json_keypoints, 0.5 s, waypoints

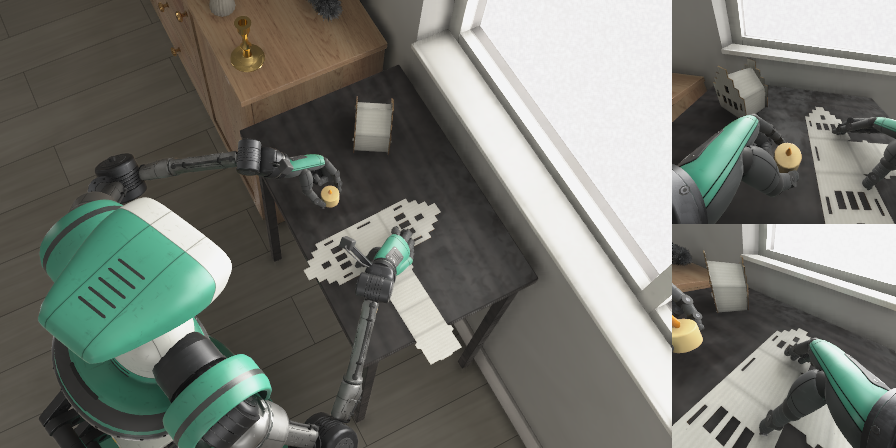R 582 -96 819, 8 45 -89, 100 1 9, 96, tips 16 -13 123, 21 106 124, 4 106 125, -13 107 121, -28 104 102. L 570 61 864, 7 -66 -74, -99 -12 1, 23, tips 15 -19 124, 15 -70 125, 6 -45 63, -10 -42 56, -22 -41 51. Base. Camera 37 -542 2450, 28 31 -91, 76 -65 2
{"right": {"points": [573.4, -150.1, 925.9, 524.7, -96.9, 813.8, 640.2, -95.4, 824.4], "thumb": [15.6, -12.8, 122.8], "index": [21.1, 105.7, 124.2], "middle": [4.0, 106.4, 125.3], "ring": [-12.8, 107.3, 121.3], "little": [-28.1, 104.4, 102.2]}, "left": {"points": [561.4, 140.7, 953.4, 548.7, 58.5, 864.3, 591.6, 63.5, 864.0], "thumb": [14.8, -19.2, 124.1], "index": [15.5, -70.2, 125.1], "middle": [6.5, -44.7, 63.0], "ring": [-10.2, -41.6, 56.5], "little": [-21.6, -41.3, 51.2]}, "base": [0.0, 0.0, 0.000]}

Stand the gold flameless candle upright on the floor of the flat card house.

{"right": {"points": [535.3, -160.6, 938.4, 485.8, -104.4, 828.2, 601.5, -107.3, 835.8], "thumb": [12.9, -11.8, 123.1], "index": [21.1, 105.6, 124.3], "middle": [3.9, 106.3, 125.3], "ring": [-13.9, 102.4, 122.4], "little": [-28.1, 104.3, 102.2]}, "left": {"points": [567.9, 85.1, 954.0, 552.7, 5.0, 864.8, 581.1, 4.8, 864.7], "thumb": [16.0, -33.7, 121.4], "index": [17.1, -56.3, 121.9], "middle": [6.5, -44.6, 63.0], "ring": [-10.1, -43.2, 55.8], "little": [-21.4, -41.9, 50.5]}, "base": [-0.1, 0.0, 0.000]}
